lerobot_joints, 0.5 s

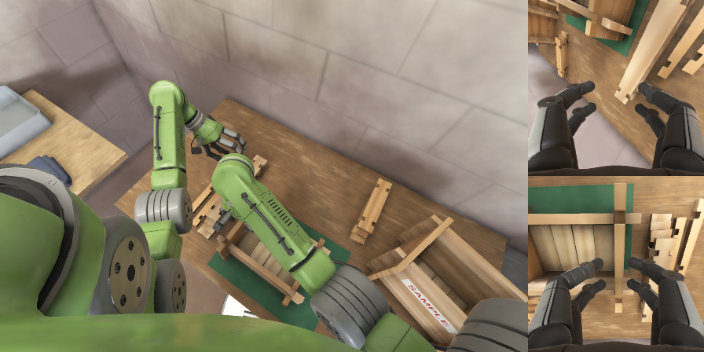R joints -54 -23 82 43 45 -127 30, 320 131 155, 0 0 -100, 36 93 0, 34, tips 19 -25 146, 18 25 146, -18 24 146, -18 -24 146. L joints 21 -1 58 45 96 -147 -40, 515 217 186, 0 -59 -81, -1 81 -59, 61, tips 18 39 146, 18 -38 146, -18 -38 147, -18 38 147. Torso joints 806. Base. Head 13 60. Camera 97 18 833, 48 11 -87, 22 -97 0
{"right_j1.pos": -53.8, "right_j2.pos": -22.7, "right_j3.pos": 81.7, "right_j4.pos": 43.0, "right_j5.pos": 45.3, "right_j6.pos": -127.2, "right_j7.pos": 30.3, "right_grip.pos": 27, "right_thumb_x.pos": 18.7, "right_thumb_y.pos": -24.8, "right_thumb_z.pos": 146.2, "right_index_x.pos": 18.4, "right_index_y.pos": 24.9, "right_index_z.pos": 146.3, "right_middle_x.pos": -18.4, "right_middle_y.pos": 24.5, "right_middle_z.pos": 146.2, "right_ring_x.pos": -18.4, "right_ring_y.pos": -23.9, "right_ring_z.pos": 146.2, "left_j1.pos": 20.8, "left_j2.pos": -0.8, "left_j3.pos": 58.0, "left_j4.pos": 45.2, "left_j5.pos": 95.6, "left_j6.pos": -146.9, "left_j7.pos": -39.9, "left_grip.pos": 48, "left_thumb_x.pos": 18.3, "left_thumb_y.pos": 38.6, "left_thumb_z.pos": 146.4, "left_index_x.pos": 18.4, "left_index_y.pos": -38.2, "left_index_z.pos": 146.5, "left_middle_x.pos": -18.4, "left_middle_y.pos": -38.4, "left_middle_z.pos": 146.5, "left_ring_x.pos": -18.4, "left_ring_y.pos": 38.3, "left_ring_z.pos": 146.6, "t1.pos": 806.5, "forward.pos": 0.0, "left.pos": 0.0, "turn_left.pos": 0.0, "pan.pos": 12.9, "tilt.pos": 60.2}

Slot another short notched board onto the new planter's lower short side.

{"right_j1.pos": -36.6, "right_j2.pos": -31.8, "right_j3.pos": 88.4, "right_j4.pos": 51.9, "right_j5.pos": 53.1, "right_j6.pos": -138.9, "right_j7.pos": 15.6, "right_grip.pos": 27, "right_thumb_x.pos": 18.8, "right_thumb_y.pos": -25.1, "right_thumb_z.pos": 146.0, "right_index_x.pos": 18.4, "right_index_y.pos": 25.7, "right_index_z.pos": 146.1, "right_middle_x.pos": -18.4, "right_middle_y.pos": 25.3, "right_middle_z.pos": 146.1, "right_ring_x.pos": -18.4, "right_ring_y.pos": -25.9, "right_ring_z.pos": 146.2, "left_j1.pos": -4.4, "left_j2.pos": 3.1, "left_j3.pos": 57.9, "left_j4.pos": 48.4, "left_j5.pos": 69.3, "left_j6.pos": -136.1, "left_j7.pos": -27.6, "left_grip.pos": 49, "left_thumb_x.pos": 18.3, "left_thumb_y.pos": 38.0, "left_thumb_z.pos": 146.4, "left_index_x.pos": 18.4, "left_index_y.pos": -38.1, "left_index_z.pos": 146.5, "left_middle_x.pos": -18.4, "left_middle_y.pos": -38.9, "left_middle_z.pos": 146.5, "left_ring_x.pos": -18.4, "left_ring_y.pos": 38.4, "left_ring_z.pos": 146.7, "t1.pos": 801.1, "forward.pos": 0.0, "left.pos": 0.0, "turn_left.pos": 0.0, "pan.pos": 12.8, "tilt.pos": 60.2}
